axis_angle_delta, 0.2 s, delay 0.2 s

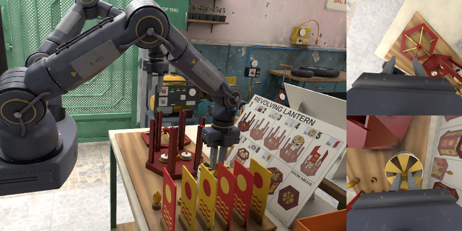R 590 -240 854, 0 0 -100, 100 5 0, 18. L 510 220 992, 0 0 -100, 54 -84 0, 48. Base. Camera 181 -894 1251, 34 89 -31, 94 -34 7

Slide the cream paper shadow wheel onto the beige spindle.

right position: 0.0 0.1 1.2; rotation: -0.01 -0.99 -0.12 0.1; gripper: 0.0
left position: 0.0 0.0 0.0
base: 0.0 0.0 0.0
